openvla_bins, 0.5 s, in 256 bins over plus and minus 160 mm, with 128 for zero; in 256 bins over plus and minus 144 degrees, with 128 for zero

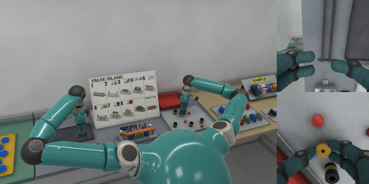R 289 125 1537, -7 83 56, -15 54 -83, 19, tips 0 -20 145, 12 16 147, -12 17 146. L -280 198 1136, -7 82 57, -35 -55 76, 22, tips 0 20 129, 12 -19 130, -12 -19 130. Base. Camera 982, 7 -82 -57

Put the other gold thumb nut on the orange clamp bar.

129 111 117 128 128 128 3 128 136 125 128 121 125 128 121 125 128 128 128 128 128 128 45 128 128 128 128 128 128 128 128 128 128 128 128
